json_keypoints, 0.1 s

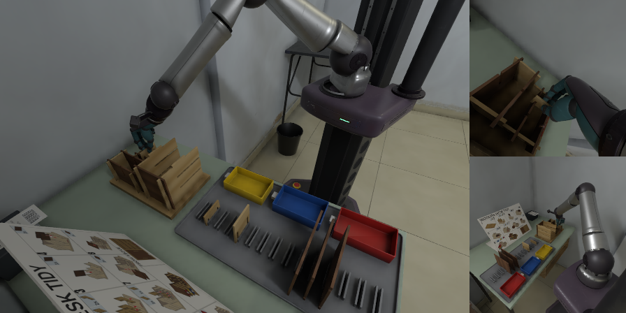R 645 -319 75, 6 2 -100, 46 -89 1, 0, tips 15 40 124, 21 56 125, 4 54 123, -10 40 66, -21 39 59. Base. Camera 767 361 558, -44 -61 -66, -79 61 -5
{"arm": {"points": [638.1, -321.7, 194.5, 640.8, -310.4, 74.7, 650.1, -328.2, 74.9], "thumb": [15.4, 40.3, 123.9], "index": [20.9, 56.2, 125.2], "middle": [3.8, 54.5, 123.3], "ring": [-9.8, 40.1, 65.9], "little": [-21.2, 39.1, 59.4]}, "base": [0.0, 0.0, 0.000]}

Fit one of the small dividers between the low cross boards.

{"arm": {"points": [629.6, -325.7, 192.2, 638.2, -311.6, 72.9, 647.4, -329.3, 73.2], "thumb": [16.2, 53.4, 119.1], "index": [19.7, 49.9, 123.0], "middle": [3.8, 50.2, 121.4], "ring": [-9.8, 40.2, 65.7], "little": [-21.0, 39.3, 59.4]}}
